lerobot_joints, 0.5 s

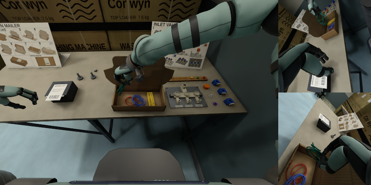R joints 118 39 -105 105 112 -29 21, 419 74 1066, 0 0 -100, 31 95 0, 0, tips 15 29 91, 16 44 92, 6 38 53. L joints 91 128 -100 119 -61 64 98, 307 434 1071, 0 0 -100, -58 81 0, 24, tips 13 -21 105, 17 -58 105, 3 -58 105. Torso joints 294. Base. Head 0 49. Camera 108 4 1414, 60 0 -80, 0 -100 0
{"right_j1.pos": 118.2, "right_j2.pos": 38.5, "right_j3.pos": -105.3, "right_j4.pos": 104.9, "right_j5.pos": 112.0, "right_j6.pos": -29.4, "right_j7.pos": 20.9, "right_grip.pos": 0, "right_thumb_x.pos": 14.9, "right_thumb_y.pos": 29.2, "right_thumb_z.pos": 90.6, "right_index_x.pos": 15.8, "right_index_y.pos": 43.9, "right_index_z.pos": 91.9, "right_middle_x.pos": 5.8, "right_middle_y.pos": 37.7, "right_middle_z.pos": 52.8, "left_j1.pos": 90.5, "left_j2.pos": 128.2, "left_j3.pos": -100.1, "left_j4.pos": 118.5, "left_j5.pos": -60.9, "left_j6.pos": 63.6, "left_j7.pos": 98.1, "left_grip.pos": 30, "left_thumb_x.pos": 12.8, "left_thumb_y.pos": -21.3, "left_thumb_z.pos": 104.8, "left_index_x.pos": 17.5, "left_index_y.pos": -57.6, "left_index_z.pos": 105.2, "left_middle_x.pos": 3.3, "left_middle_y.pos": -57.9, "left_middle_z.pos": 105.4, "t1.pos": 293.8, "forward.pos": 0.0, "left.pos": 0.0, "turn_left.pos": 0.0, "pan.pos": 0.0, "tilt.pos": 48.8}

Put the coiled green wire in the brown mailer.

{"right_j1.pos": 113.5, "right_j2.pos": 33.5, "right_j3.pos": -105.1, "right_j4.pos": 98.0, "right_j5.pos": 110.9, "right_j6.pos": -29.0, "right_j7.pos": 18.4, "right_grip.pos": 0, "right_thumb_x.pos": 15.6, "right_thumb_y.pos": 36.7, "right_thumb_z.pos": 86.9, "right_index_x.pos": 17.0, "right_index_y.pos": 37.7, "right_index_z.pos": 88.1, "right_middle_x.pos": 5.8, "right_middle_y.pos": 37.7, "right_middle_z.pos": 52.7, "left_j1.pos": 90.5, "left_j2.pos": 128.1, "left_j3.pos": -100.1, "left_j4.pos": 118.4, "left_j5.pos": -60.8, "left_j6.pos": 63.6, "left_j7.pos": 98.0, "left_grip.pos": 30, "left_thumb_x.pos": 12.8, "left_thumb_y.pos": -21.4, "left_thumb_z.pos": 104.8, "left_index_x.pos": 17.5, "left_index_y.pos": -57.8, "left_index_z.pos": 105.2, "left_middle_x.pos": 3.3, "left_middle_y.pos": -58.1, "left_middle_z.pos": 105.5, "t1.pos": 293.7, "forward.pos": 0.0, "left.pos": 0.1, "turn_left.pos": 0.0, "pan.pos": 0.0, "tilt.pos": 48.8}
